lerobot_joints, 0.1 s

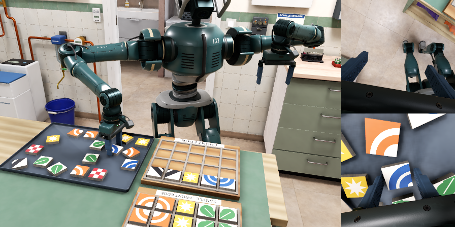R joints 103 90 -121 120 -100 75 -21, 324 -408 21, 0 -1 -100, 79 -61 0, 58. L joints 116 65 -90 128 -66 102 -126, 319 241 245, 0 1 -100, -22 -98 0, 110. Torso joints 404. Base. Camera 1247 -456 640, -85 25 -46, 26 96 3
{"right_j1.pos": 103.0, "right_j2.pos": 90.3, "right_j3.pos": -121.2, "right_j4.pos": 120.0, "right_j5.pos": -99.5, "right_j6.pos": 74.7, "right_j7.pos": -21.2, "right_grip.pos": 53, "left_j1.pos": 116.2, "left_j2.pos": 64.7, "left_j3.pos": -90.0, "left_j4.pos": 128.5, "left_j5.pos": -66.1, "left_j6.pos": 101.6, "left_j7.pos": -126.3, "left_grip.pos": 100, "t1.pos": 404.5, "forward.pos": 0.0, "left.pos": 0.0, "turn_left.pos": 0.0}

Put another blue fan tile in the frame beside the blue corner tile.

{"right_j1.pos": 102.9, "right_j2.pos": 90.3, "right_j3.pos": -121.1, "right_j4.pos": 120.3, "right_j5.pos": -100.0, "right_j6.pos": 74.7, "right_j7.pos": -20.8, "right_grip.pos": 53, "left_j1.pos": 116.2, "left_j2.pos": 64.7, "left_j3.pos": -89.9, "left_j4.pos": 128.5, "left_j5.pos": -66.1, "left_j6.pos": 101.6, "left_j7.pos": -126.3, "left_grip.pos": 100, "t1.pos": 404.5, "forward.pos": -0.2, "left.pos": -0.1, "turn_left.pos": 0.0}
